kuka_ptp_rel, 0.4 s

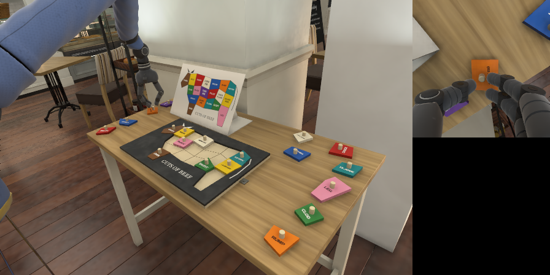R joints -51 141 23 89 -51 29 43, 826 -518 51, 0 -1 -100, 1 100 -1, 16, tips 0 -20 177, 15 19 178, -15 19 178. Torso joints 564. Base. Camera -459 -751 529, 87 -2 -49, -8 -99 -10

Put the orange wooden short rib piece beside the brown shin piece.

PTP_REL {A1 -1.08, A2 -0.07, A3 0.10, A4 -0.08, A5 0.74, A6 -0.73, A7 0.30}
GRIP(0.0)
SET_thumb({thumb_x 0.0, thumb_y 7.2, thumb_z 0.0})
SET_index({index_x 0.0, index_y -6.7, index_z 0.1})
SET_middle({middle_x 0.0, middle_y -6.2, middle_z 0.1})
